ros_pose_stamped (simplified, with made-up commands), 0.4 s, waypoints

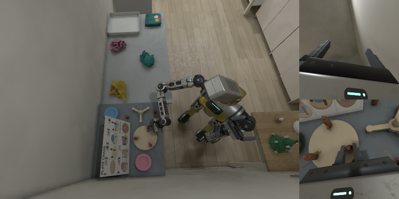R 549 -251 913, 56 -38 -74, -56 -83 0, 22. L 222 179 1440, -19 31 93, 19 94 -28, 110. Base. Camera 691 -27 2233, -23 -30 -93, -75 66 -3
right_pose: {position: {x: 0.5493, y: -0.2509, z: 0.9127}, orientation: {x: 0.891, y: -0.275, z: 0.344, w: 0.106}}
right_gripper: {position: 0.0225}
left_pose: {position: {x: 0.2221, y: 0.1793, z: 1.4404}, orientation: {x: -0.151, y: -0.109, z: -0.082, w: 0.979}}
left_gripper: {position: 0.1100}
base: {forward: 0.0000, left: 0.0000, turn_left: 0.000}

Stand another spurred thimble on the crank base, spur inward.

right_pose: {position: {x: 0.5493, y: -0.2509, z: 0.9118}, orientation: {x: 0.893, y: -0.275, z: 0.341, w: 0.105}}
right_gripper: {position: 0.0465}
left_pose: {position: {x: 0.2224, y: 0.1792, z: 1.4403}, orientation: {x: -0.151, y: -0.109, z: -0.082, w: 0.979}}
